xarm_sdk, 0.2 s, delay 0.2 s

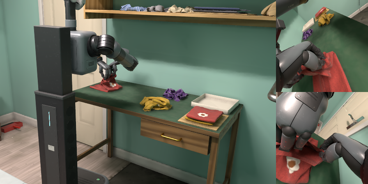R 638 50 105, 1 0 -100, 26 97 0, 0, tips 17 45 120, 25 59 124, 6 60 124, -13 54 121. L 521 62 104, 0 1 -100, -3 100 0, 0, tips 16 -44 121, 24 -57 125, 6 -57 124, -13 -51 121. Base. Camera -1280 -1093 637, 86 41 -29, 44 -90 3
right.set_servo_cartesian([637.7, 50.3, 105.4, 179.9, 0.6, 165.1])
right.set_gripper_position(0)
right.move_thumb(16.5, 44.6, 120.5)
right.move_index(24.6, 58.8, 124.4)
right.move_middle(5.6, 59.7, 124.3)
right.move_ring(-13.2, 53.8, 121.2)
left.set_servo_cartesian([520.5, 62.1, 103.5, 179.7, 0.3, -178.3])
left.set_gripper_position(0)
left.move_thumb(16.4, -44.2, 120.6)
left.move_index(24.4, -56.8, 124.7)
left.move_middle(5.6, -57.2, 124.1)
left.move_ring(-12.9, -51.3, 121.0)
base.move(0.0, 0.0, 0.0)

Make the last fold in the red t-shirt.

right.set_servo_cartesian([641.0, 66.9, 79.2, 179.8, 0.7, 165.2])
right.set_gripper_position(1)
right.move_thumb(19.9, 64.6, 110.2)
right.move_index(23.7, 42.7, 118.1)
right.move_middle(5.6, 51.2, 120.8)
right.move_ring(-13.2, 53.7, 121.3)
left.set_servo_cartesian([521.3, 73.3, 77.5, 179.7, 0.3, -178.3])
left.move_thumb(20.4, -66.1, 109.6)
left.move_index(23.5, -39.6, 117.4)
left.move_middle(5.6, -48.9, 120.4)
left.move_ring(-13.0, -51.0, 120.9)
